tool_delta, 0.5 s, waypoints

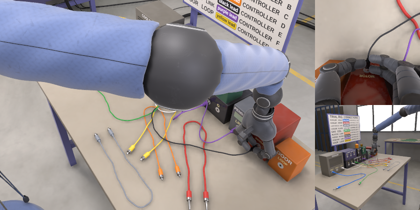R 319 829 628, 8 100 5, -56 0 83, 6, tips 0 -15 158, 15 12 159, -15 15 160. Base. Camera 874, 0 70 71, 100 0 0

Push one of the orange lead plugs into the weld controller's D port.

R518501472501500510519t500491501i500511501m500508500 B500500500
